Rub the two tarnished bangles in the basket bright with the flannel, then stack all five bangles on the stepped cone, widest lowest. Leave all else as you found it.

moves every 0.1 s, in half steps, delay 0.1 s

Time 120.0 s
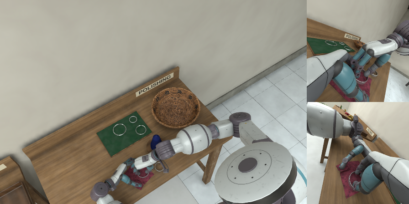C555 R470898407494600499400494496026t522537652i530582654m505582655e605854454 L465901406585553508503510401118t524508652i530370653m506370654e482892286

R494512544m498523504e509486513
R498512524e503494505
R505512458e488518484
R502512478t504463502m498523504e494510492
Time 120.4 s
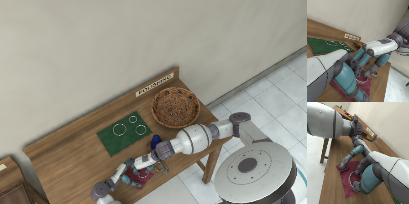C555 R470898407494600499400494496026t522536652i530582654m505582655e605854454 L465901406585553508503511401118t524508652i530370653m506370654e482892286

R497512543i500516503
R498512524m499523504
R503512457
R502512478
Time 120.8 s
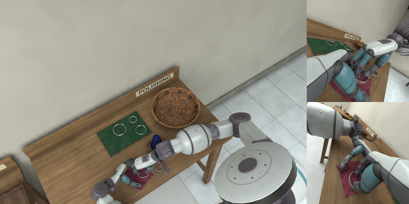C555 R470898407494600499400494496025t521536652i530582655m506582655e605854454 L465901406585553508503511401118t524508652i530370653m506370654e482892286

R496510545
R498510524i501517502e504490509
R503510457e485514488 Lm497503501
R502510478m497522504e491508494
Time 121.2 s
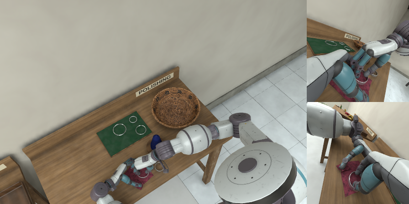C555 R470898407494600499400494496025t522536652i529581655m506582655e605854454 L465901406585553508503511401118t524508652i530370653m506370654e482892286

R496510545i502517502
R498510524
R503510457
R502510478 Lm496502500
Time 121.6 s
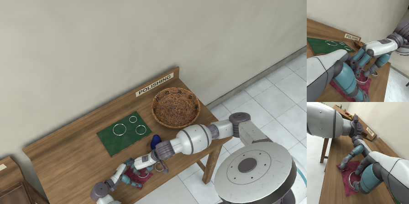C555 R470898407494600500400494496025t522536652i529581655m506582655e605854454 L465901406584553508503511401118t525508652i530370653m506370655e482892286

R496510545t504463501m496522504 Lt492498500
R498510524i503518502e504490507
R503510457e487514488
R502510478e493508494
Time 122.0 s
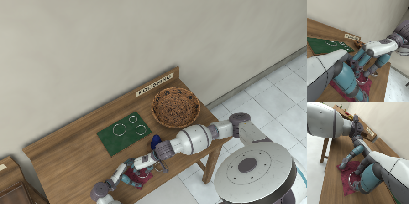C555 R470899407494600500400494496025t522536652i529582655m506582655e605854454 L465901406585553508503510401118t524508652i530370653m506370654e482892286

R497510543e511486513
R498510524t503462501e505492505
R505510458
R502510478m496521504
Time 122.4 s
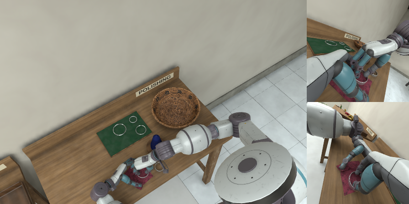C555 R470898406494600500400494496025t522536652i530582655m506582655e605854454 L465901406585553508503510401118t524508652i530370653m506370654e482892286

R496510545t503461501
R498510524
R505510458
R502510478e493508496
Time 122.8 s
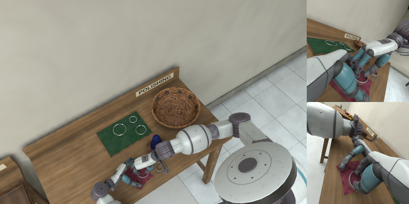C555 R470898407494600500400494496025t522536652i530582655m506582655e605854454 L465901406585553508503510401118t524508652i530370653m506370654e482892286

R496510545m497521504e510482517
R498510524e504490507
R504510455t502460501e488518484 Lt493501499
R504510455
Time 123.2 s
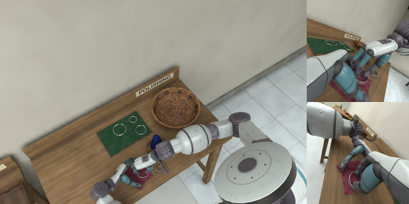C555 R470898405494600499400494496025t522536652i530582655m506582655e603855453 L465901406585553508503510401118t524509652i530370653m506370654e482892286

R500510508
R498510531
R499510520
hold
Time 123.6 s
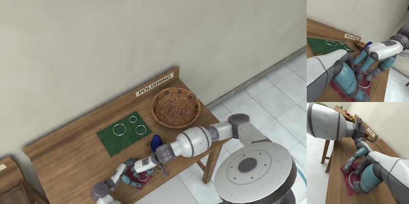C555 R470898404494600499400494496025t522536652i530581654m506582655e604855453 L465901406585553508503510401118t524508652i530370653m506370654e482892286

hold
R499510502t502460501
hold
Ri502519502
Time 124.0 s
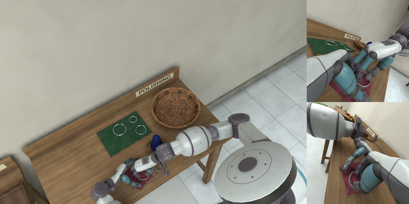C555 R470898404494600500400494496025t522536652i530581654m506582655e604855454 L465901406585553508503511401118t524508652i530370653m506370654e482892286

Rt502460500 Lm496502501
hold
Rt502460500
hold
Rt503461501i502520503
Rt503462502
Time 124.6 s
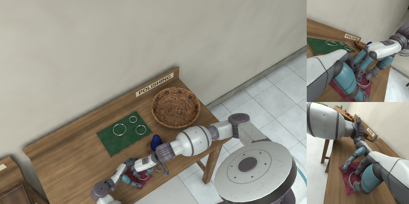C555 R470899404494600500400494496026t521535652i530581654m506582655e604854454 L465901406584553508503511401118t524508652i530370653m506370655e482892286

hold
Rm498521504
Ri503521503
Rt504462500
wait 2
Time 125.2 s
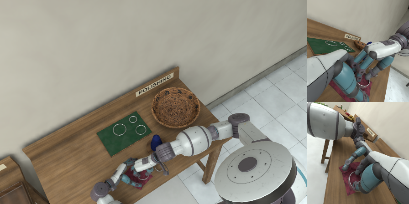C555 R470898404494600500400494496025t521536653i530581654m506582655e604854454 L465901406584553508503511401118t524508652i530370653m506370655e482892286

Ri502521502
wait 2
Rt502463501
Ri501522503m497521504 Lm497502500
hold
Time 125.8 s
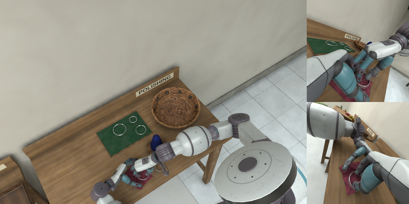C555 R470898404494600500400494496025t522536652i530581654m506582655e604854454 L465901406584553508503511401118t524508652i530370653m506370655e482892286

Rm497521503
Lt494500499
R500508500t502462501i502522502
R500502500 Lt495494503i500504501m498503501
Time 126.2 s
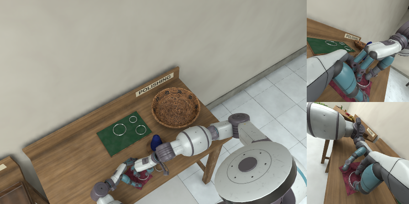C555 R470898404494600500400494496025t522537652i530582655m506583654e604854454 L465901406584553508503510401118t524508652i530370653m506370654e482892286

L500502500t496496502i500507501m499506500
Rm497520504 L496486499t496497501i500507501
R499508502t502461501 L486474498i500504500m500505500
R500510500 L476468498t499502499i500501500
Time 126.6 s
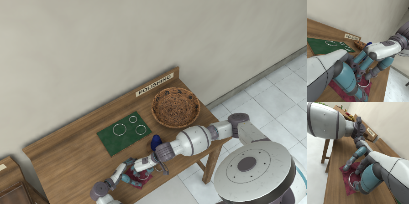C555 R470898404494600500400494496026t522536652i530582655m506582654e604854454 L464899405585553507503510401108t521505654i530377655m505375654e482892286

R501512498 L480480499t500501500m501503500
Lm500503500
Rm498519505 Li500501500
hold
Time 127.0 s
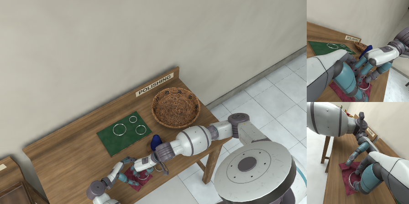C555 R470898405494600500400494496026t522536652i530582655m506582654e604854454 L461895405584553507503510401108t521506653i530378655m506378654e479890286

hold
Rt502460501i502521502
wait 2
R502504499 L504508499500506500500
R502496499 L509514498502512501500
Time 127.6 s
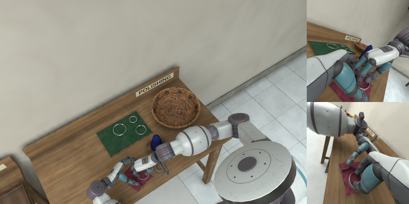C555 R470898405494600500400494496026t521536652i530582655m506582655e604854454 L461895405584553507503510401107t521506653i530379655m506378654e479890286

Rm498520504 L509518498502512501500
L507518498500510500500
Rt502461500i501517501 L507520498500506500500
Rt502462500i501515501 L504520499
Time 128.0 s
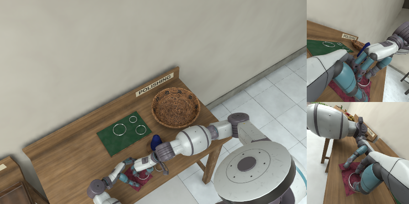C555 R470897404494600500400494496029t521534653i530586655m506581655e604854454 L463899404585553501494511401107t521506653i530379655m506378654e478890288

Ri501514501 L502514501
Ri501513501 L500506500t498502500i500498500m500498500
R500510500t504464501i501512502m499522504 L501504498500502500500t497503499i500497500m500497500
R500514500 L499504498500504500500i500498500
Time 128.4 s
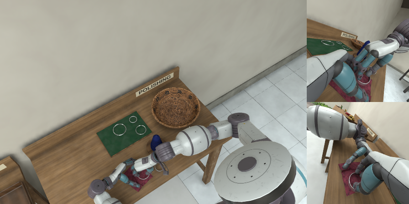C555 R470897404495600500400495496029t520534652i530586655m505581655e604854454 L463901404585553500494511401108t524506654i530378655m506378654e478890288

R500516500t505465501i500511501 L496504499500506500500t496506498i500496500m499495500
R501518498t505473500i500504500m499518502 L496504499498506499500t495505499i500499500m499497500
Rt499519500i499489498m501489497 L496504499t495508498i500496500m499494501
Rt498531500i499487499m501482497 L497504497500504500500t495508497i500497499m499493500
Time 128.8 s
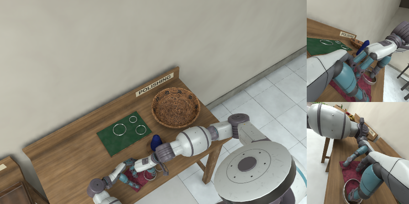C555 R470900404495600500400495496078t524501654i531596656m504602658e604855453 L463901404585553497490510401116t523510653i530374655m506374654e476889290

Rt497530499i499490499m501482497 L499506498m499493500
L500508500
R496502499i500498500 L500512500m499497500
R493502496 L500514500t495501499m498498500
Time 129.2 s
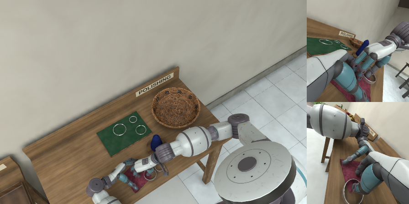C555 R470900404495600500400495496031t521532653i530583655m506583655e604855453 L462901404585553496489510401119t523516651i530370653m507368655e475889290

R489502493t500501500 Lt494501499m497499500
R488500491 Lt492500499
R486500490 Lm496500500
R488500492 Lt491500500
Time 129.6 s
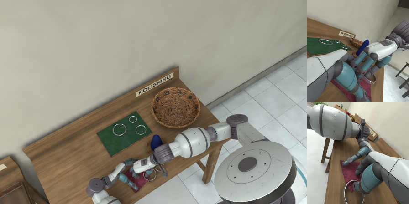C555 R469900403495600500400495496029t521533653i530582655m506582655e602856452 L462901404585553495488510401119t525516651i530370653m508367655e475889291

R494502498 Lt490499500m495501500
R501502504
R503502505 Lt490498500m495502500
R501500502 Lt489497500m495502500
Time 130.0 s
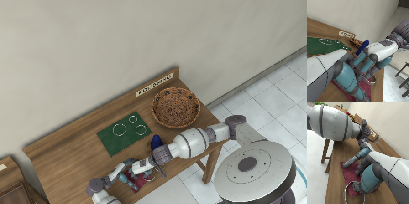C555 R467900402495600500400495496028t521534653i530582655m506582655e600856452 L462901404585553495488510401119t524517651i530370653m507367654e475889291

L501514498m495503500
Lt489496500
Lt488495500m494504500
hold
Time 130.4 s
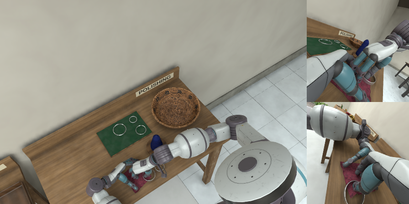C555 R468900402495600500400495496028t521534653i530582655m506582655e601856452 L462901404585553495488510401119t523517651i530370653m507367654e475889291

Lt488494500m494505501
Lt488493501
Lt488493501m495506501
Lt487492501m495507501
hold
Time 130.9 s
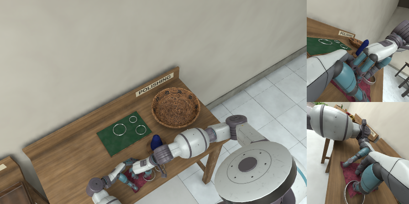C555 R468900402495600500400495496028t521534653i530582655m506582655e601856452 L462901404585553495488510401119t523516651i530370653m506367654e475889291

R497502503 Lt487492501m495508502
Lt486491501
Lm495509502
Lt486491501
Lm495509501
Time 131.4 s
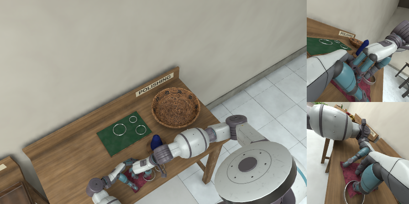C555 R468900402495600500400495496028t521534653i530582655m506582655e601856452 L462901404585553495488510401119t523515651i530370653m506368654e475889291

Lt486490501m495510501
hold
Lt486490501
Lm495510501
Lt486490501
Lt486489501
hold
Lt485489501
Lm495509502
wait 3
Lm495509501
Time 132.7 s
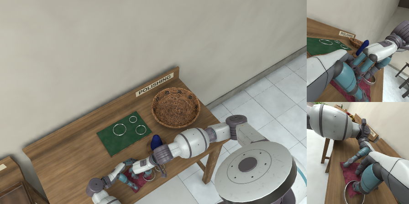C555 R468900402495600500400495496028t521534653i530582655m506582655e601856452 L462901404585553495488510401119t522514652i530370653m506370655e475889290

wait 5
Lt485490500
hold
hold
Lm496509501
hold
hold
hold
Lt485489501
hold
Lt485488501
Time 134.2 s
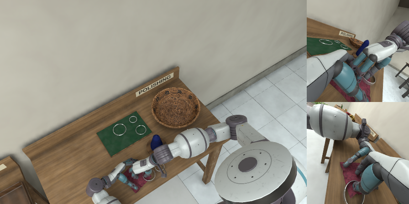C555 R468900402495600500400495496028t521534653i530582655m506582655e601856452 L462901404585553495489510401119t522514652i530370653m506370655e475889290

hold
hold
Lm496508500
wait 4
Lm496507501
Lt485490500
hold
Lm496507502
hold
hold
Lt486490500m496506501
hold
hold
Lt487489500
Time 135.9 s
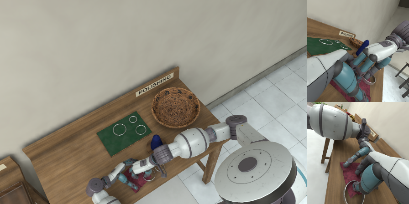C555 R468900402495600500400495496028t521534653i530582655m506582655e601856452 L462901403585553495488509401119t522513652i530370653m506370655e475889290

hold
Lt488490500
Lt487492500m496505501
Lt488494500
Lt489494500
Lt490494500
R498502501 Lt491494500
hold
Lt492494500m496504500
Lt492495500
Lt493496500
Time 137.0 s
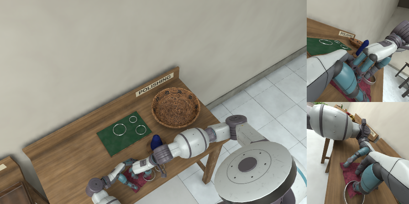C555 R467900402495600500400495496028t521534653i530582655m506582655e601856452 L462901403585553495488510401119t524512652i530370653m506370654e475888291

Lt492496500m496504501
Lt493496500
Lt494496500
Lm495503501
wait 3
Lm495502500
hold
Rt500499500i500501500m500501500 Lt493498500
Rt500498500i500502500m500502500
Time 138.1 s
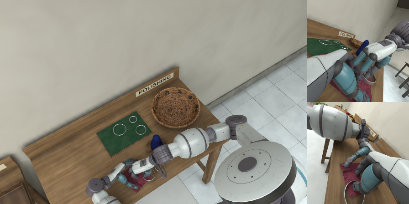C555 R467900402495600500400495496030t521533653i530583655m506583655e601856452 L462901404585553495488511401119t525511652i530370653m506371654e475889291

hold
R498500501 Lm495501501
R498496501
R499480502
R499460504499502502500t500502500i500497500m500498500e496480514 Lm494500500
R496450522498506508500t500506500i500494500m500494500
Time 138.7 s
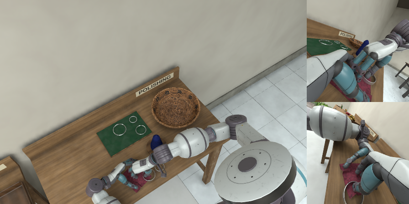C555 R467898402495600500400495496032t521532653i530584655m506584655e600856452 L462901404585553496488511401119t525510652i530370653m506371655e475889291

R494450544496510514500i500494500
R494456562494516521500t500505500i500493500m500494500 Lm494500500
R490458576493520525500t500504500i500493500m500494500 L502512501m494500500
R488460582491522525500t500504500i500493500m500494500 L498494501
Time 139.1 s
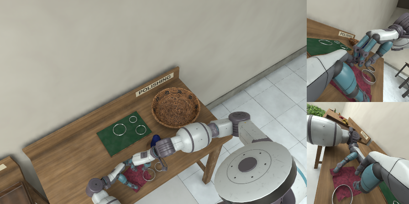C555 R466887410485599499401485504021t521537653i530578655m506578655e605853455 L462901403585553495488511401119t525510652i530370653m506371655e475888291

R485458587491524525500t500504500i500493500m500494500 L491472502498498501500t495489503i500505501m497502500
R484460589490524520500t500504500i500493500m500494500e531500500 L490456499499496510500t499488502i500509501m502505500
R483462593489526511500t500505500i500493500m500494500e515492506 L498452493503492519500t502491501i500511501m504508500
R483462593486526505500t500505500i500495499m500494499e498488508 L511466490505490528500t502492500i500511500m503510500
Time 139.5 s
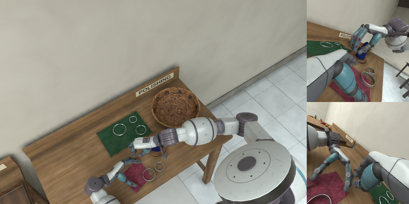C555 R462878428468595496407470522008t521542653i530569655m506571655e614854455 L461896404583555496489510401108t520502654i530376655m503372655e473888290

R484464591485526500500t500505500m500495499e487486509 L517478490506488531500t501498500i500510500m501511500
R482468590486526496500t500505500m500497500e478480513 L519482491506488533500t500496500i500504500m501511500
R481474584485524494500t500505500 L519484491506488533500i500504500m500505500
R484478566488518492500t500504499i500497500m500499500 L521484491508488533500m500505500
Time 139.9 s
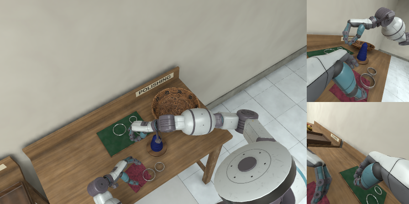C555 R459870448466594492414473542000t521547653i530565654m506565654e612850457 L463890402569573505494512401089t521496654i530388655m506385655e475888281

R490486545491512494500t501515494i500490496m501495497 L522486489508488533500t501489500i500509500m500504500
R496492524t503522491i499484493m501493496 L522484489508488533500t500501500i500501500m500501500
L522484489508488533500t500496500i500504500m500502500e526508466
Rt502512495i499491496m500498499 L521486491508488533500t500505500i500497500m500499500e529508470
